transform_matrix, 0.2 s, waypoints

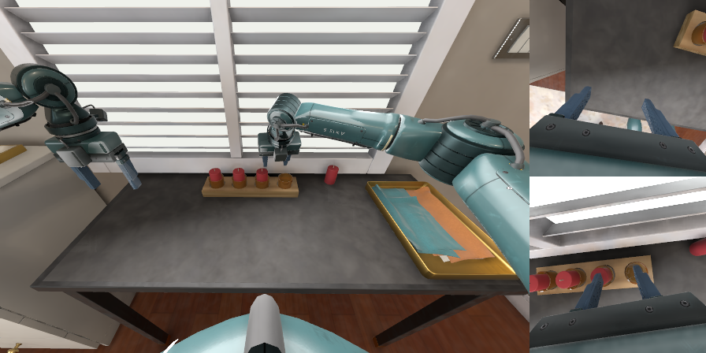R 591 -34 123, 45 4 -89, 10 -100 0, 54. L 436 357 165, 1 -1 -100, -1 -100 1, 90. Base. Head 0 38. Camera 116 0 435, 79 0 -62, 0 -100 0
right matrix: 0.890 0.100 0.445 0.591 0.091 -0.995 0.040 -0.034 0.447 0.005 -0.895 0.123; gripper: 0.054
left matrix: 1.000 -0.009 0.008 0.436 -0.008 -1.000 -0.008 0.357 0.008 0.008 -1.000 0.165; gripper: 0.090
base: 0.000 0.000 0.000
head: 0.000 0.664

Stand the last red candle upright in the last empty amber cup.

right matrix: 0.892 0.073 0.446 0.595 0.068 -0.997 0.028 -0.063 0.447 0.005 -0.895 0.124
left matrix: 1.000 -0.008 0.008 0.436 -0.008 -1.000 -0.008 0.357 0.008 0.008 -1.000 0.165
head: -0.003 0.665
